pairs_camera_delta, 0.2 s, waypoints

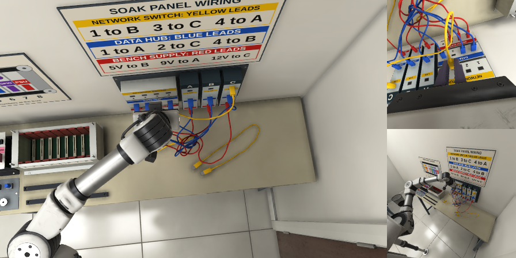R -97 -44 957, -5 -23 97, -100 7 -3, 13. Base. Camera 1189, 0 -25 -97

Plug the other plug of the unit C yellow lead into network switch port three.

position x=-6 y=-14 z=+3 rotation rx=+0.1 ry=-0.4 rz=-0.5 grip=-13 | base forward=+0 left=+0 turn_left=+0.0
